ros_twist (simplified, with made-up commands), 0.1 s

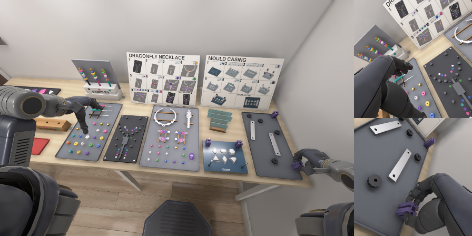R 365 -523 45, 0 -15 -99, 100 -3 0, 17, tips 15 30 124, 24 62 125, 6 62 126, -10 40 59, -21 40 54. L 404 368 230, 0 0 -100, -100 0 0, 96, tips 15 12 123, 21 -106 124, 4 -106 125, -13 -107 122, -28 -104 102. Base. Camera 106 6 664, 60 5 -79, 9 -100 0

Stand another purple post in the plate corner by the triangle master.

right_twist: {linear: {x: 0.000, y: 0.000, z: 0.000}, angular: {x: 0.00, y: 0.00, z: 0.00}}
right_gripper: {position: 0.002}
right_thumb: {thumb_x: 0.000, thumb_y: 0.000, thumb_z: 0.000}
right_index: {index_x: 0.000, index_y: 0.000, index_z: 0.000}
right_middle: {middle_x: 0.000, middle_y: 0.000, middle_z: 0.000}
right_ring: {ring_x: 0.000, ring_y: 0.000, ring_z: 0.000}
right_little: {little_x: 0.000, little_y: 0.000, little_z: 0.000}
left_twist: {linear: {x: 0.000, y: 0.000, z: 0.000}, angular: {x: 0.00, y: 0.00, z: 0.00}}
left_gripper: {position: 0.096}
left_thumb: {thumb_x: 0.000, thumb_y: 0.000, thumb_z: 0.000}
left_index: {index_x: 0.000, index_y: 0.000, index_z: 0.000}
left_middle: {middle_x: 0.000, middle_y: 0.000, middle_z: 0.000}
left_ring: {ring_x: 0.000, ring_y: 0.000, ring_z: 0.000}
left_little: {little_x: 0.000, little_y: 0.000, little_z: 0.000}
cmd_vel: {linear: {x: 0.000, y: 0.000}, angular: {z: 0.00}}
